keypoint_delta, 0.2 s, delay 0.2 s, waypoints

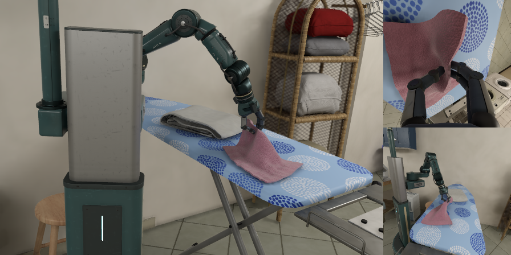R 249 389 1315, 39 90 18, 82 -43 38, 4, tips 0 -11 120, 10 8 122, -10 7 122. Camera 1385, 2 29 96, 100 -6 0

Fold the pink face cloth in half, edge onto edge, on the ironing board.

R469523461524479539510477539t500525484i500479488m500477487
